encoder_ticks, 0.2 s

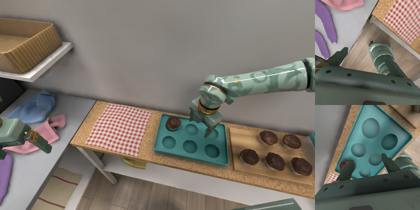R joints 94 45 -119 109 -122 73 -68, 417 -226 106, 1 0 -100, -91 -41 -1, 80. L joints -29 126 12 130 114 -60 68, 342 330 225, 0 0 -100, 0 -100 0, 110. Torso joints 390. Base. Head -8 50. Camera 125 -11 622, 64 -9 -77, -15 -99 0
3115,2566,696,3286,662,2878,1273,80,1716,3480,2183,3527,3349,1365,2820,110,390,0,0,2048,1953,2617

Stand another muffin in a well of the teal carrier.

3129,2668,662,3361,626,2871,1255,80,1716,3481,2183,3527,3348,1365,2821,110,390,0,0,2048,1953,2616
